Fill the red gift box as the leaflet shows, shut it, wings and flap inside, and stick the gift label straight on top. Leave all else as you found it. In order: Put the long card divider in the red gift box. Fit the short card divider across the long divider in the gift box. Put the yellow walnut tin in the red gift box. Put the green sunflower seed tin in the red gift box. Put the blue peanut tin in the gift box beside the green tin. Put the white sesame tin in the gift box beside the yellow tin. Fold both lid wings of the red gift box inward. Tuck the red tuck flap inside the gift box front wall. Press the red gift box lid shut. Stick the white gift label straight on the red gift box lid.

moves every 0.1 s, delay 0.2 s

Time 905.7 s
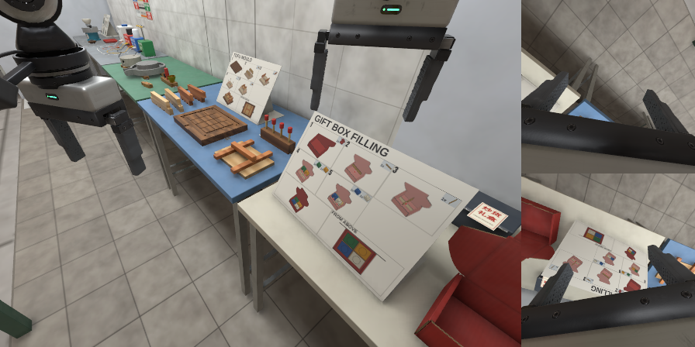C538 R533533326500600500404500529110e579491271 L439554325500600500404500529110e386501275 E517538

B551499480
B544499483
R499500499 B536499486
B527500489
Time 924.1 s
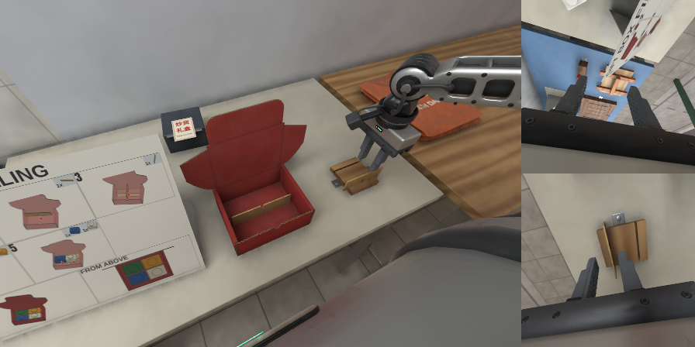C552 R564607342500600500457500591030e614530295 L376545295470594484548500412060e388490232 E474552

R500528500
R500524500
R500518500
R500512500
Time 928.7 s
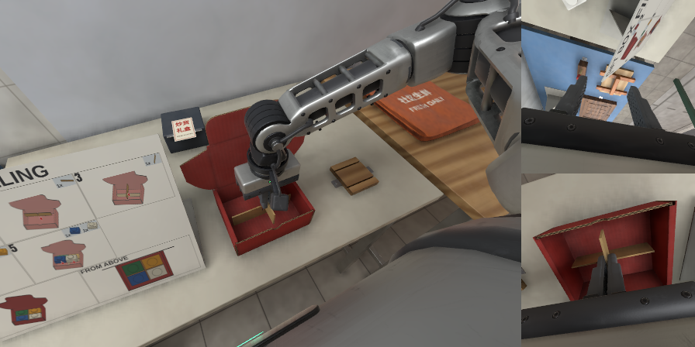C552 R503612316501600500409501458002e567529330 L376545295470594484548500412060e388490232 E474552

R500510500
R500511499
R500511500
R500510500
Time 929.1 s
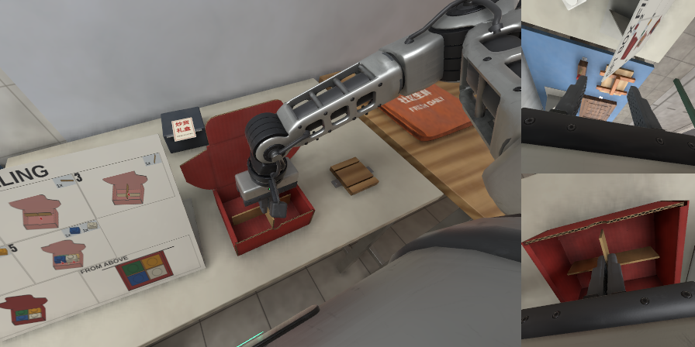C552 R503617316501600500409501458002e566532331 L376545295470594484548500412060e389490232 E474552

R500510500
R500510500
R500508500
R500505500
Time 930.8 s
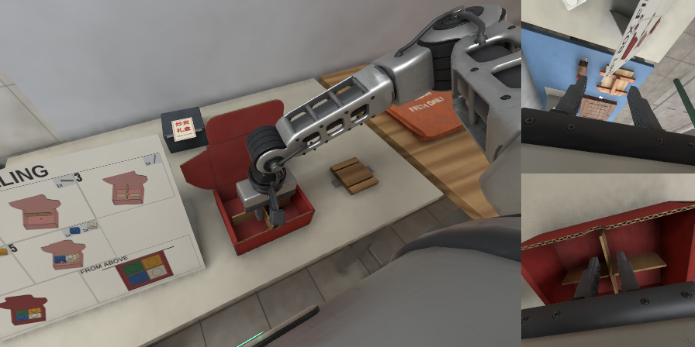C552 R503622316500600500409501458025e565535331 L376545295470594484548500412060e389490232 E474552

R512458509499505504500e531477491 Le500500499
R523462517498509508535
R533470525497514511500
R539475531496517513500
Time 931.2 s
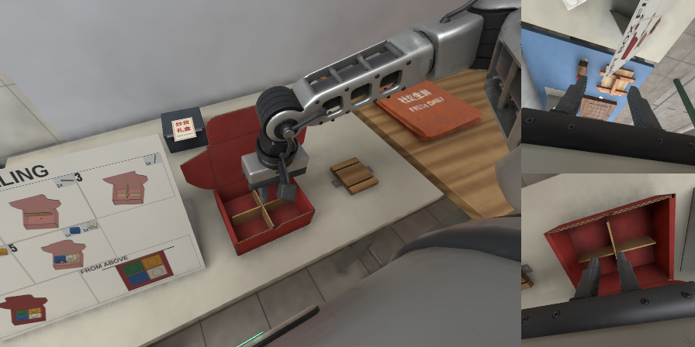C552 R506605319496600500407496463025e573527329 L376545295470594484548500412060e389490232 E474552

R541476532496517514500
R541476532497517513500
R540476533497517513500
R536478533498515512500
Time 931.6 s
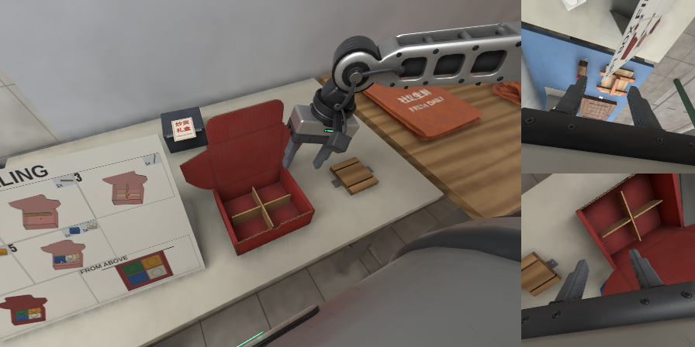C552 R523593332475597497404475488060e601526312 L376545295470594484548500412060e388490232 E474552

R530482534499513509500
R521487534501511507500
R513492535503508505500
R505497536505505501500
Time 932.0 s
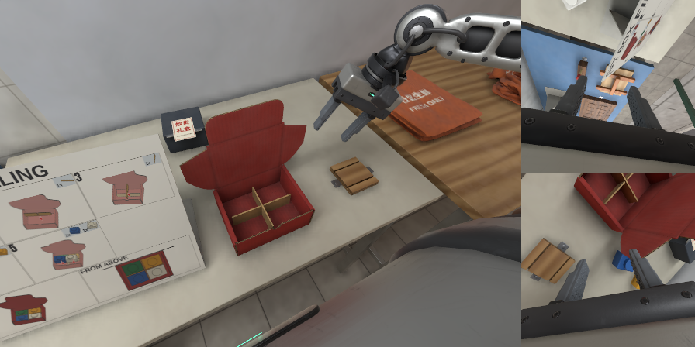C552 R538584347459591502409459509060e612528297 L376545295470594484548500412060e388490232 E474552

R495501536507503499500
R486506536508500496500
R479511537510497493500e475492531 Le500500500
R471516538512495491500e468490535
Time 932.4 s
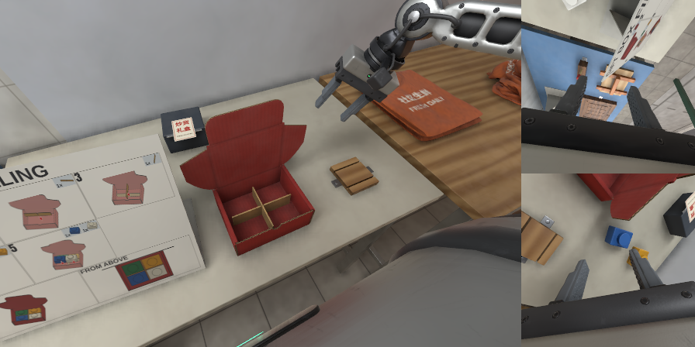C552 R538583363458590512411457512060e610527301 L376545295470594484548500412060e389490232 E474552

R464518539514494489500e460494538
R460521539515492487500e454497537
R459521539515492486500
R459521538515492486500
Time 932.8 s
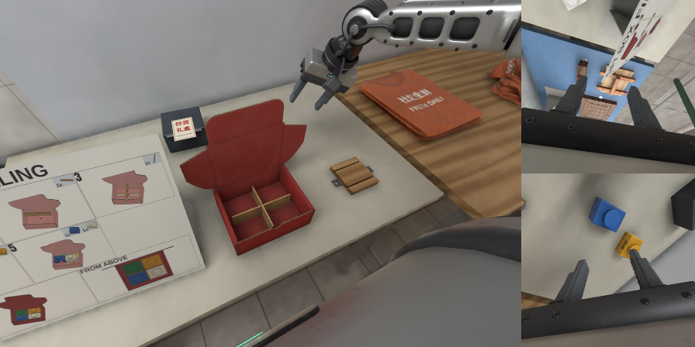C552 R525590379470592526405470497060e596524316 L376545295470594484548500412060e389490232 E474552

R459521538515492486500
R463518534513493488500
R472514526510494491500
R483508516507496495500
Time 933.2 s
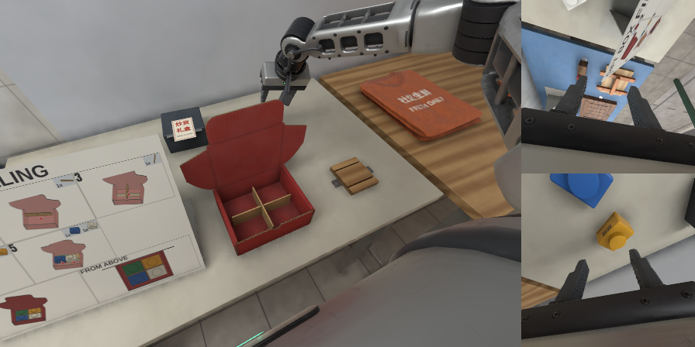C552 R507600396484589542402492481060e572526329 L376545295470594484548500412060e389490232 E474552

R493503506
hold
hold
R500507503500501500500
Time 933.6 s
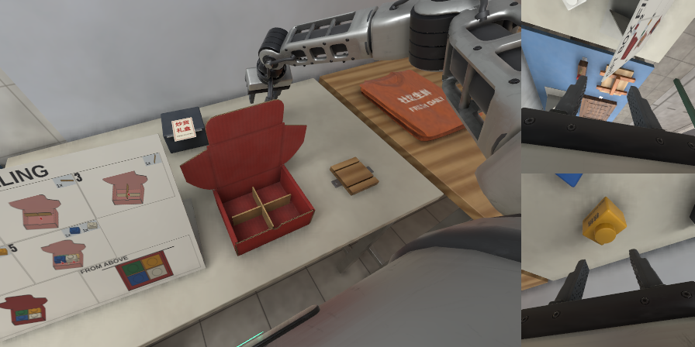C552 R501602402488587549403500476060e559529332 L376545295470594484548500412060e389490232 E474552

R499515506500502500500
R498523508500503500500
R499527510500503500500
R498526509
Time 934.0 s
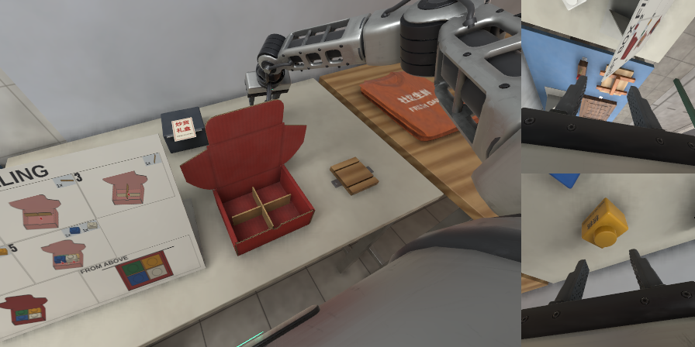C552 R500607404489587549402500478060e557531332 L376545295470594484548500412060e389490232 E474552

R499522507
R499516504
R500511503
R499505502
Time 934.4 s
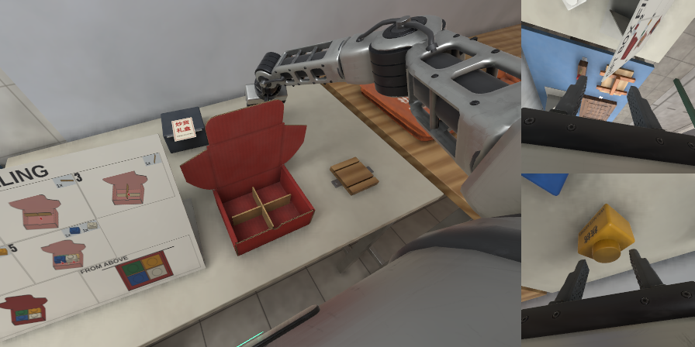C552 R500618407490587549402500480060e550539332 L376545295470594484548500412060e389490232 E474552

R500502500
R500500500500501500500
hold
hold
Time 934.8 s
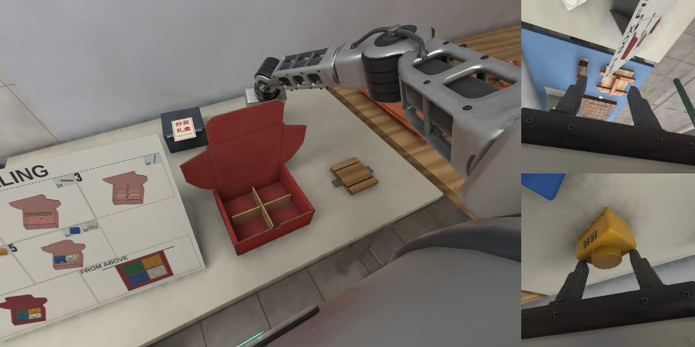C552 R500620408490587549402500480060e548541332 L376545295470594484548500412060e389490232 E474552

R500500500500500500460
R500500500500500500460
R500500500500500500460
R500500500500500500490
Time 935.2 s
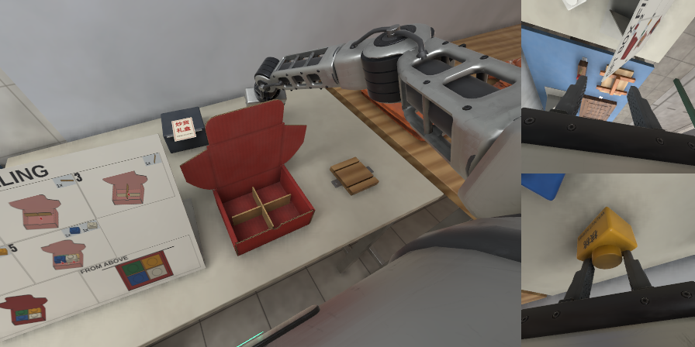C552 R500620408490587549402500481039e548541332 L376545295470594484548500412060e389490232 E474552

R500500500500500500490
R500500500500500500490
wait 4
R500491500
R501480500
R503468498
R508463492498500501500
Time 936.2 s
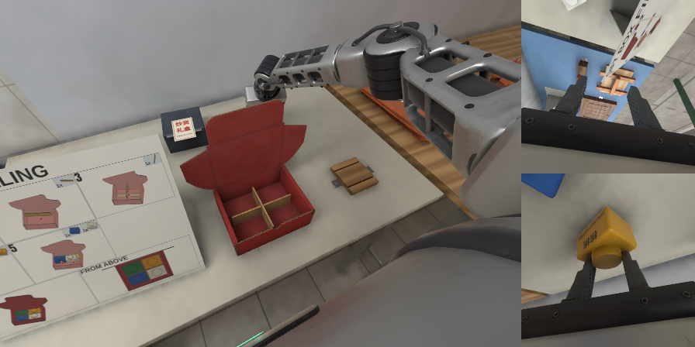C552 R500617408490587549402500481039e549540332 L376545295470594484548500412060e389490232 E474552

R520467482495499502500
R531474472492499503500e548476493
R539479464490499504500
R543482460489499504500
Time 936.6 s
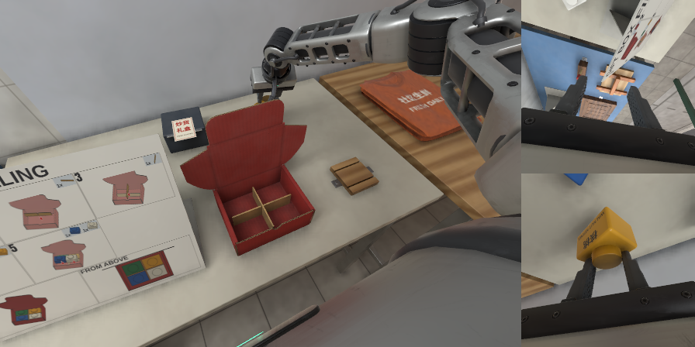C552 R506603402488589545402497481039e560531332 L376546295470594484548500412060e389490232 E474552

R545484458489500504500
R545483458489500504500
R545482458489499504500
R544482458489499504500
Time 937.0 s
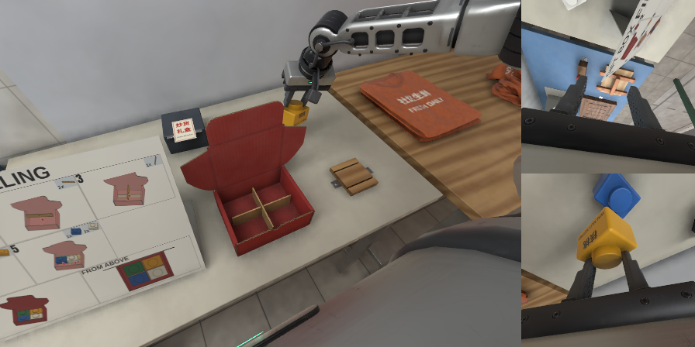C552 R525595385483593531403488481039e584525324 L376546295470594484548500412060e388490232 E474552

R538485459490500504500
R530488461492501503500
R520491464495502501500
R510495465497504500500
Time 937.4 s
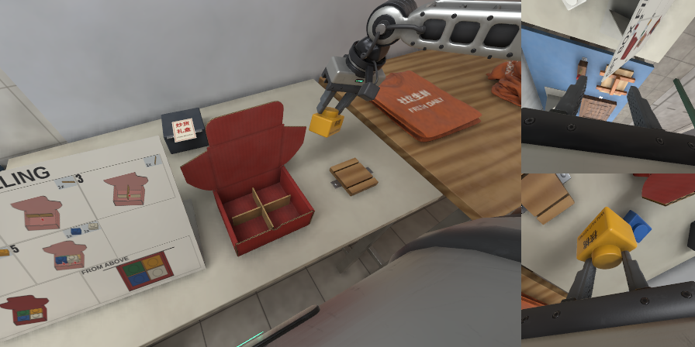C552 R542588367477596518404480483039e604526309 L376546295470594484548500412060e388490232 E474552

R499499468500505499500
R489503470502506497500
R477508472505508495500
R467511474508510494500
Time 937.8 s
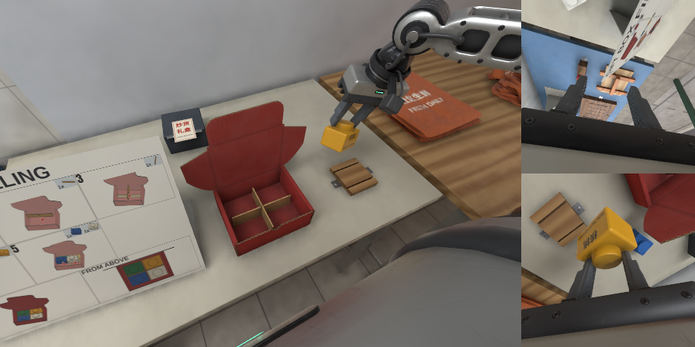C552 R545587353479596517403480489039e612528298 L376546295470594484548500412060e388490232 E474552

R458514476510510494500
R452515478511511493500e454492551
R451515479512511493500
R453514481512511493500
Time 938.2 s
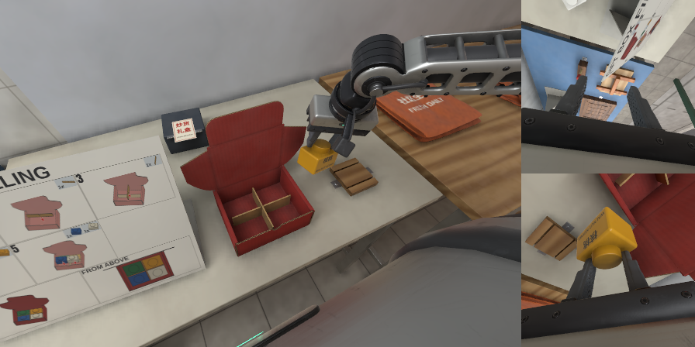C552 R529592341491594532400490502039e606527306 L376546295470594484548500412060e388490232 E474552

R460513482509509495500
R470509486507507496500
R483505492504504498500
R494502496
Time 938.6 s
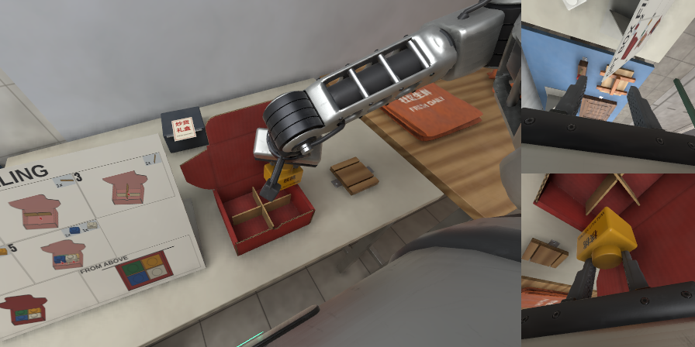C552 R511597333506588547401499515039e576526328 L376545295470594484548500412060e389490232 E474552

R499500499
R500499500500500500500
hold
R500500500
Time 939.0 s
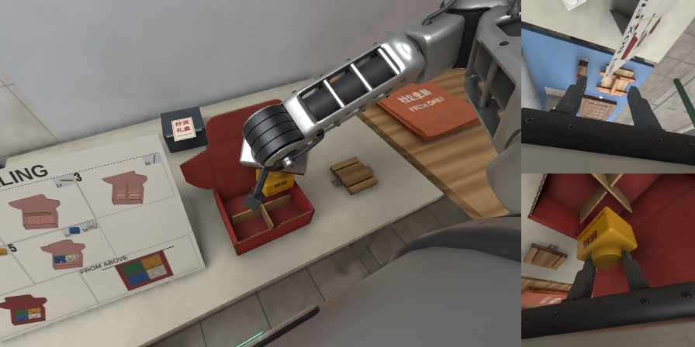C552 R508598332508587549402500518039e567528331 L376545295470594484548500412060e389490232 E474552

R500505502
R499512504
R498520506500501500500
R497525507
R498527504
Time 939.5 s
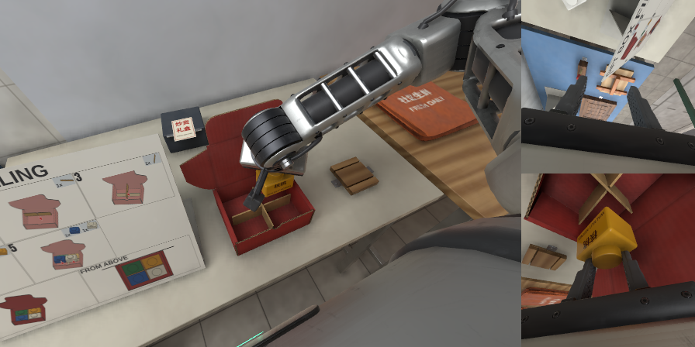C552 R508600333509587549402500518039e566529331 L376545295470594484548500412060e389490232 E474552

R499526501
R500522500
R500518499
R500513499
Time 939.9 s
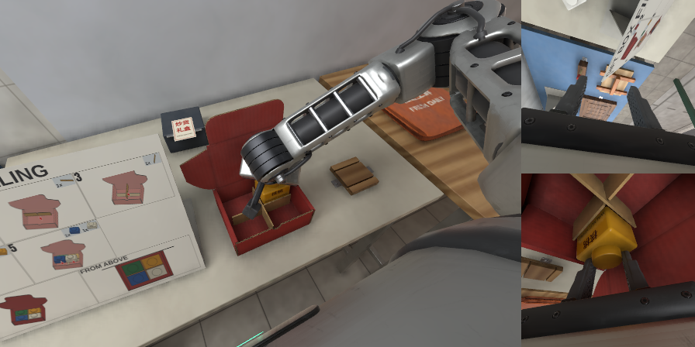C552 R507612335509587549402500519039e563535331 L376545295470594484548500412060e389490232 E474552

R500508500
R500504500
hold
hold
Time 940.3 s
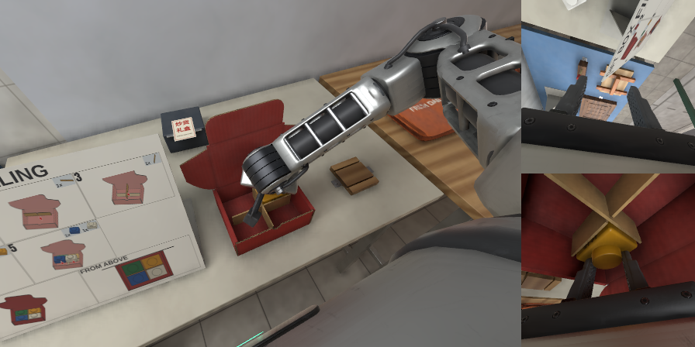C552 R507618335509587549402500519039e562539331 L376545295470594484548500412060e389490232 E474552

R500500500500500500511
hold
hold
R500494499
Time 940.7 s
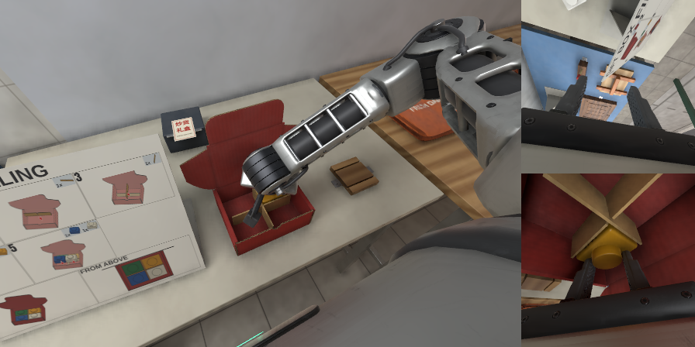C552 R507619335509587549402500519050e562539331 L376545295470594484548500412060e389490232 E474552

R500485498
R503477498
R508472498498501501510
R522479501495505503500
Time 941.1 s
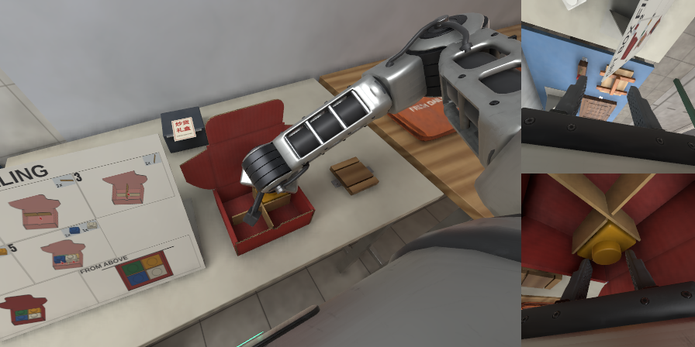C552 R507616334509587549402500519050e563537331 L376545295470594484548500412060e389490232 E474552

R537490506492508506500
R549499509489510508500
R555504511488512509500
R557506512488513509500
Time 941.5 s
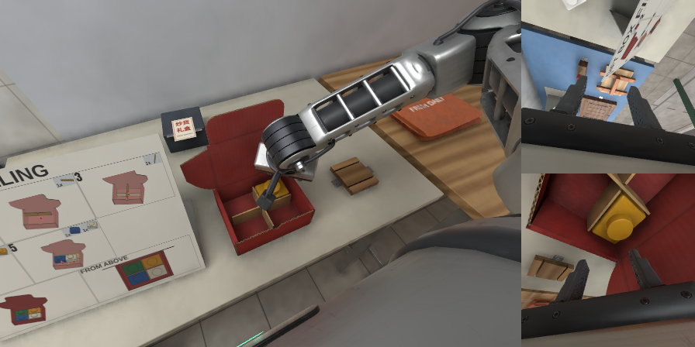C552 R516607335508590542403496525060e578531327 L376545295470594484548500412060e389490232 E474552

R558506513488513509500
R558505513488512509500
R558505512487512509500
R557505512487512509500
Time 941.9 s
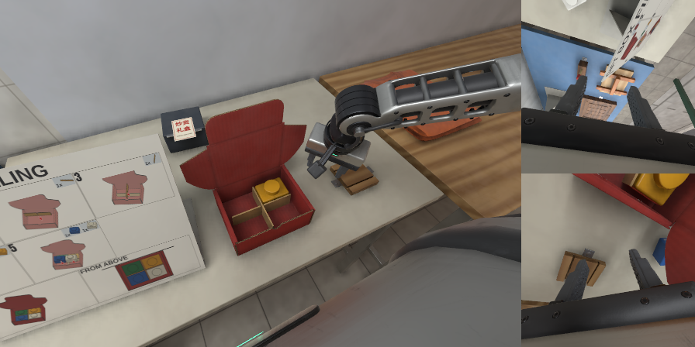C552 R541609340501597524411490544060e605530307 L376545295470594484548500412060e389490232 E474552

R556505512488512509500
R549504513489511508500
R541503513490509507500
R529502514491507506500
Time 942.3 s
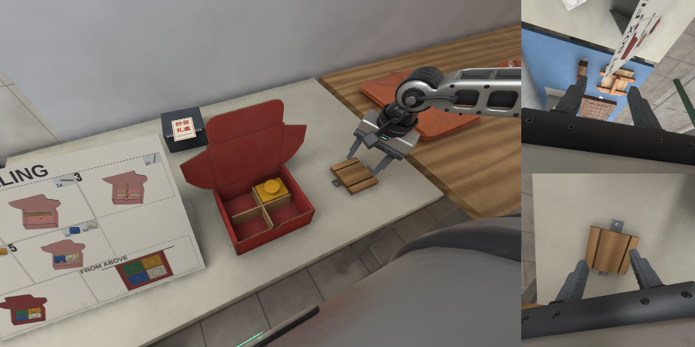C552 R566611346489599506422488562060e615530291 L376545295470594484548500412060e389490232 E474552

R517501514493505504500
R503499514495503502500
R492497515496501501500
R480497516498498499500
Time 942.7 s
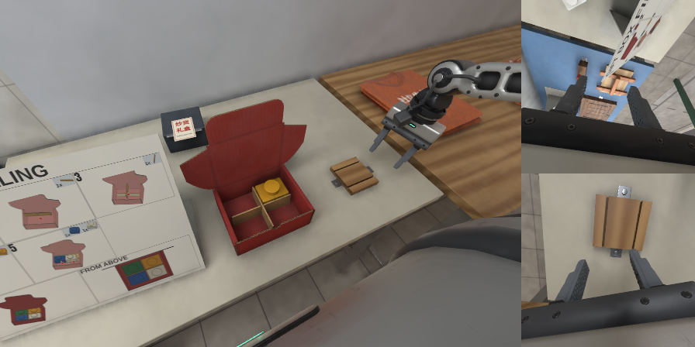C552 R579612352480598494431490572060e614530293 L376545295470594484548500412060e388490232 E474552

R469496516500496497500e484497525
R457495516502494496500e480495528
R448494516503492496500e476495531
R444494516503491495500e470495532
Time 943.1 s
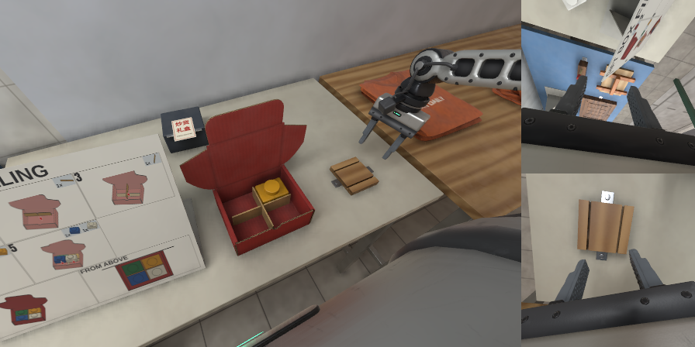C552 R571611359481598490430493571060e608530303 L376545295470594484548500412060e388490232 E474552

R443493517504491495500
R442493517504491495500
R443493517504492495500
R442493516504492495500
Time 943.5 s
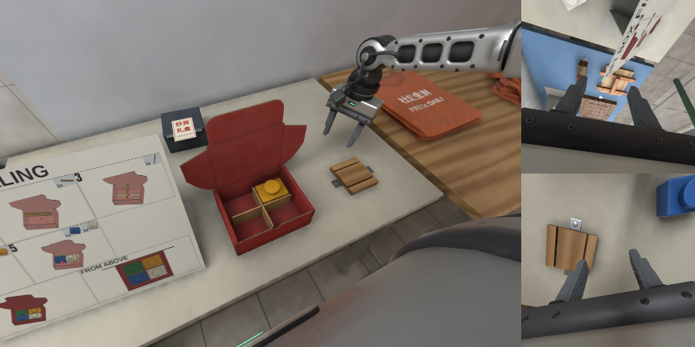C552 R547608366489599493421495561060e595528317 L376545295470594484548500412060e389490232 E474552

R443494516504491495500
R453495514503492496500
R466496510502495498500e466497510
R481497506502497499500
